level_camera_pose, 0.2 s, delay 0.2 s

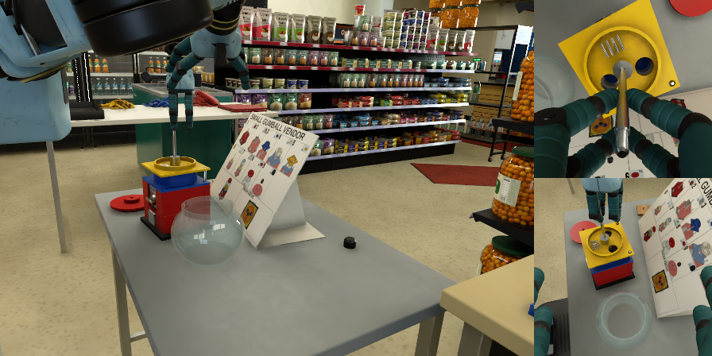R -108 36 756, -23 66 71, 95 0 30, 112, tips 19 -70 129, 19 69 130, -19 69 130, -19 -70 129. L -206 163 959, 0 100 0, -18 0 98, 1, tips 19 8 130, 19 -9 130, -19 -4 130, -19 5 130. Base. Camera 432, 1 30 96, 100 -3 0
R473509439477566571595500530112t500500500i500500500m500500500r500500500 L449541490500600500482500598001t500500500i500500500m500500500r500500500 B500500500

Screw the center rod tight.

L447541485500600500578500563000t500474484i500538470m500537469r500464470
